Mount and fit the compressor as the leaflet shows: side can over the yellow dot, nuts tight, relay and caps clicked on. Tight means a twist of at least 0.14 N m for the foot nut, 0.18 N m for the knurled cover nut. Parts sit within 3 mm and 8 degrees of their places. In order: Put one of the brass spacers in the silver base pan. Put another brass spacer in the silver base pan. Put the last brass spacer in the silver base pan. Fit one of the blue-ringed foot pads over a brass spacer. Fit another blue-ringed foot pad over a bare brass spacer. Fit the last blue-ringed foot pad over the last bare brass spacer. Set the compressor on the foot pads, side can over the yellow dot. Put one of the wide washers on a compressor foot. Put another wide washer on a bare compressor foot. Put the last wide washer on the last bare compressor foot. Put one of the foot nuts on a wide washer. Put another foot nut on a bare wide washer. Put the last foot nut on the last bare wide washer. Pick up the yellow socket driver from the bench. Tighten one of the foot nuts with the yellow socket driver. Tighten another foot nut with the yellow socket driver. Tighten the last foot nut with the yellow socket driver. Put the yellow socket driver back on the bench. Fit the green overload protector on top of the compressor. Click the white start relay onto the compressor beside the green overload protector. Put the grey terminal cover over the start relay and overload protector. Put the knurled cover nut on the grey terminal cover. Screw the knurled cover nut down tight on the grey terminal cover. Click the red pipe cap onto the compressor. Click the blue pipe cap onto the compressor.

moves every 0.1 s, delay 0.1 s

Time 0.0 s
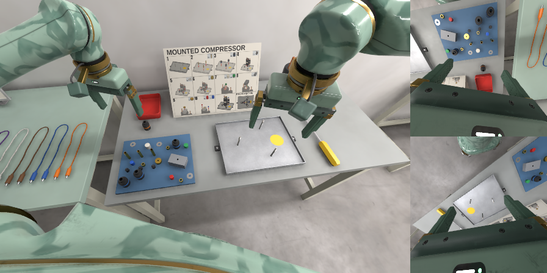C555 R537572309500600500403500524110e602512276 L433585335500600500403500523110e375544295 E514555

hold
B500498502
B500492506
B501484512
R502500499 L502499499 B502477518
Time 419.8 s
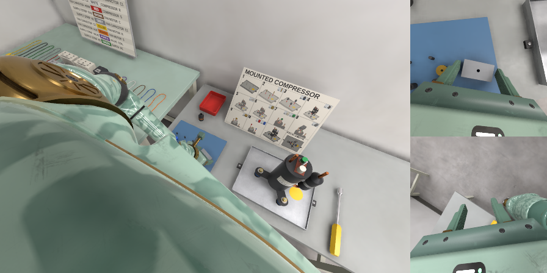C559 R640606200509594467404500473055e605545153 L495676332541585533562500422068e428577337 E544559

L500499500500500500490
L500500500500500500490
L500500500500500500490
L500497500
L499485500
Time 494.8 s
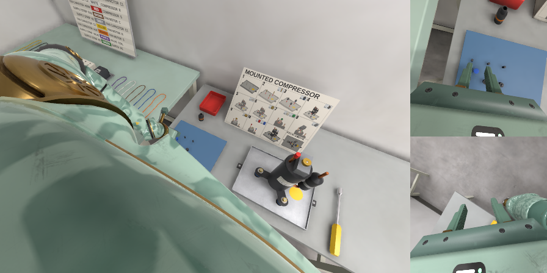C559 R640607200509594467404500473055e605545153 L457669359526585546587500451029e409558337 E544559

hold
L499511499500499501496
L499521499
L499525499501500500500
L500522500
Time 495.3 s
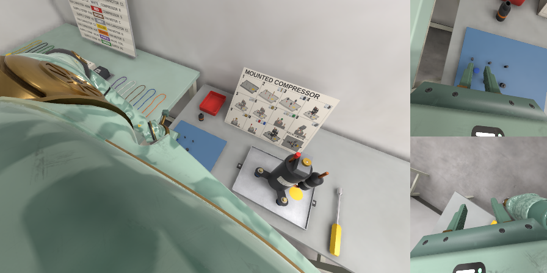C559 R640607200509594467404500473055e605545153 L457673359525585546588500452025e411562337 E544559

L500516500500500500500
L500510500
hold
hold
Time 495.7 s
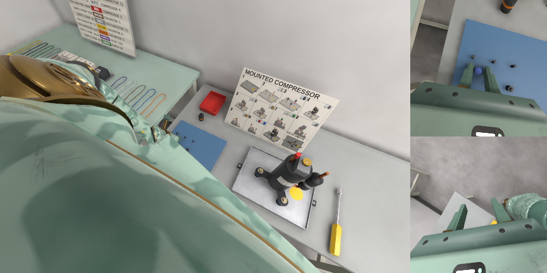C559 R640606200509594467404500473055e605545153 L457680359526585547588500452025e414568336 E544559

hold
L499500500500500500475
hold
hold
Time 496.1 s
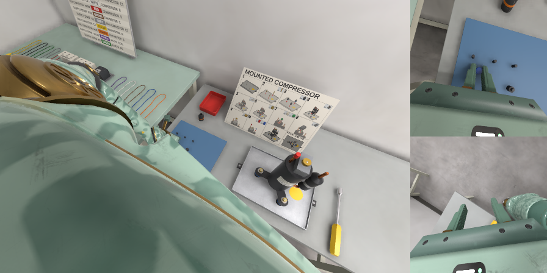C559 R640606200509594467404500473055e605545153 L457681359525585547588500452013e414568336 E544559

hold
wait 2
L500492499
L500479499
L500470500
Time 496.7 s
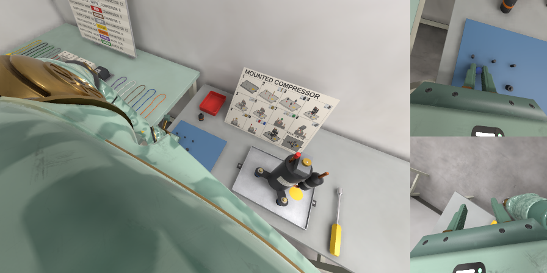C559 R640607200509594467404500473055e605545153 L457680359525585547588500452014e413567336 E544559

L500468501
L500476500
L500488500
hold
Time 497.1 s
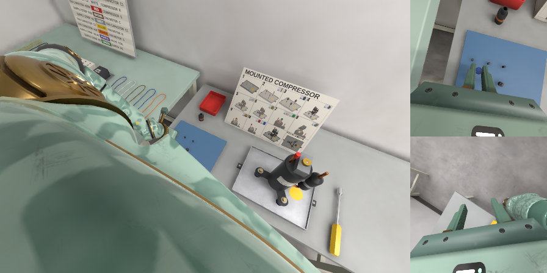C559 R640607200509594467404500473055e605545153 L457667359525585547588500452014e408558337 E544559

hold
hold
L511490495500502500500
L523480488500504500500
L535476483500505500500
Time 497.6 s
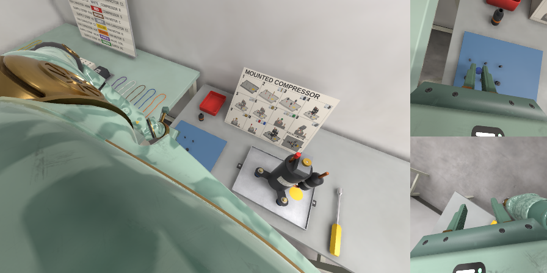C559 R640606200509594467404500473055e605545153 L460665358526585546587500450014e408557337 E544559

L544478479500506500500e512503507
L550479477500507500500
L550480477500508500500
L549480477500508500500
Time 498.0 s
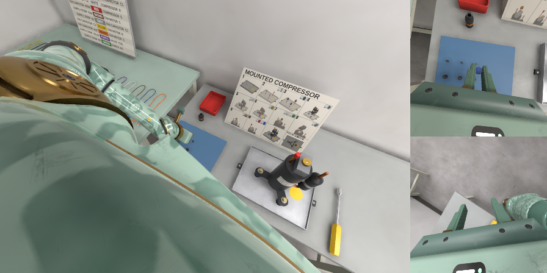C559 R640607200509594467404500473055e605545153 L479656349530585544582501443014e412558340 E544559

L548479477500507500500
L548477477500507500500
L547476478501507500500
L546473478501507500500
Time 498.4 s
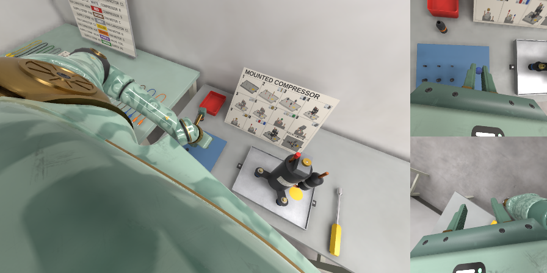C559 R640607200509594467404500473055e605545153 L499647339534585540575501434014e421564342 E544559

L545471478500506501500e537510508
L544470479500506501500e540508508
L544469479501506500500e542507506
L543469479501506500500
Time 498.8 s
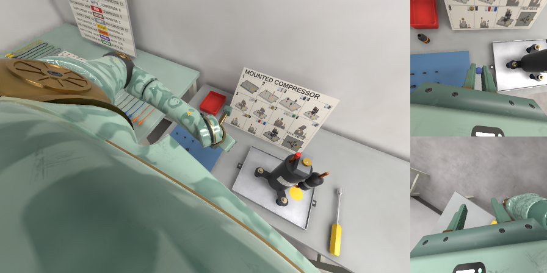C559 R640606200509594467404500473055e605545153 L518634330537585538569502428014e436568345 E544559

L543468478501505500500
L543469478500505500500
L544470477500506500500
L544471476500506500500
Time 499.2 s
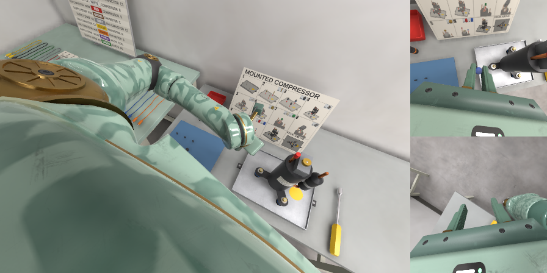C559 R640607200509594467404500473055e605545153 L534623322540585536564502423014e455570346 E544559

L544471475500506500500
L544473474500506500500
L544474474500507499500
L544476473499507499500
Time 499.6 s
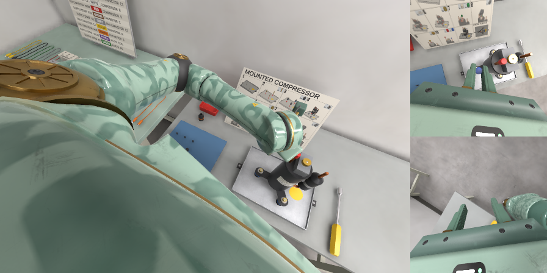C559 R640607200509594467404500473055e605545153 L555610311543585531556503417014e476568343 E544559

L545478471499507499500
L546485470499506499500
L546494470499506499500
L541510474499505499500
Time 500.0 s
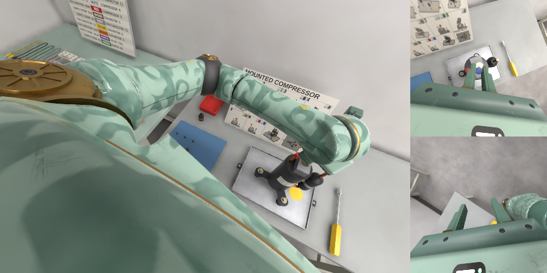C559 R640607200509594467404500473055e605545153 L575603299545585526548502412014e495564335 E544559

L533525479499504498500
L518531487
L506529495
L500518499
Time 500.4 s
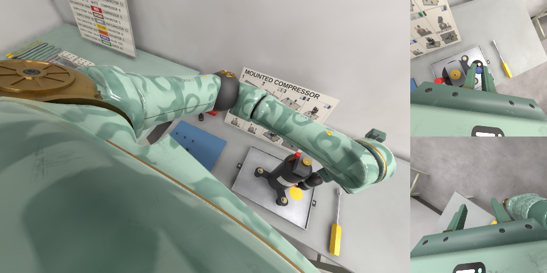C559 R640607200509594467404500473055e605545153 L586612291547585524544500410014e505567325 E544559

hold
hold
hold
L508503503
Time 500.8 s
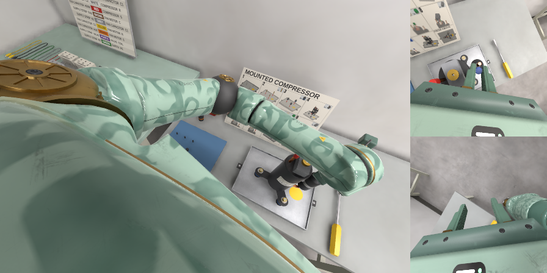C559 R640607200509594467404500473055e605545153 L586615291548585523544500410014e504569324 E544559

L515505506
L513504505
L505503501
L500502500
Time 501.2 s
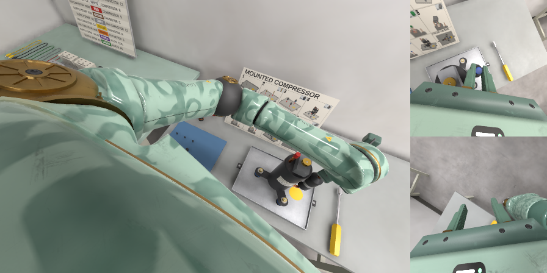C559 R640607200509594467404500473055e605545153 L591617292548585523544500410014e506569322 E544559

L499502500
L499503500
L500505500
hold
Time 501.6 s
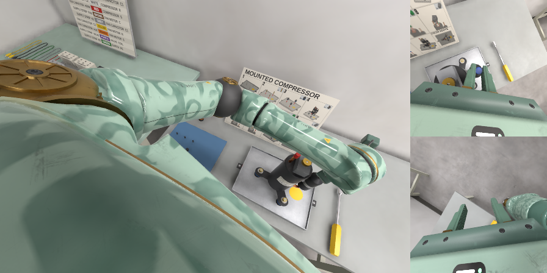C559 R640607200509594467404500473055e605545153 L591618292548585523544500410014e506569322 E544559

L499501500
hold
hold
L500502500
L500504500
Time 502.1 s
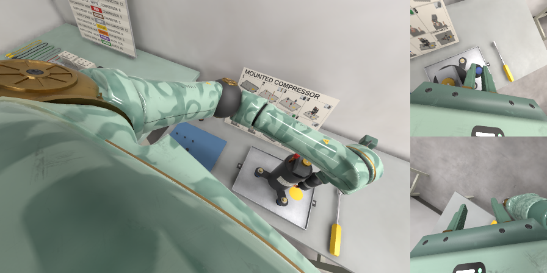C559 R640607200509594467404500473055e605545153 L591619292548585523544500410014e505570322 E544559

L500505500
L499505500
L499506500
L499508500500500501500
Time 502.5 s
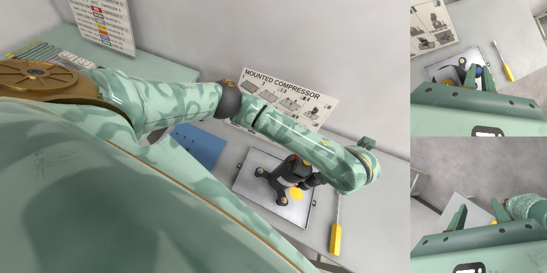C559 R640607200509594467404500473055e605545153 L591621292548585523544500410014e505570321 E544559

hold
hold
hold
L500505500
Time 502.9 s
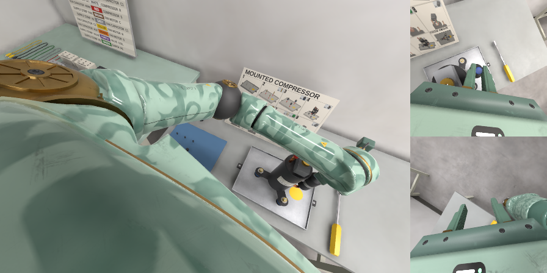C559 R640607200509594467404500473055e605545153 L591621292548584524544500410014e506570321 E544559

L500502500
L500500500
L500498500
hold
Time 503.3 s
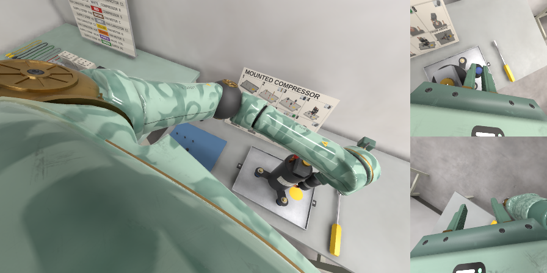C559 R640607200509594467404500473055e605545153 L591621292548585524544500410014e506570321 E544559

hold
hold
L500497500500500499511
hold
L499499500
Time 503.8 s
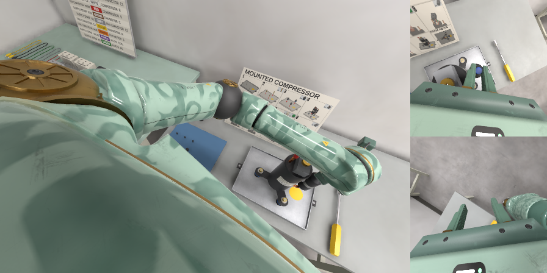C559 R640606200509594467404500473055e605545153 L591621292548585524544500410024e506570321 E544559

hold
L499495500
L499484500
L500475500500500500540
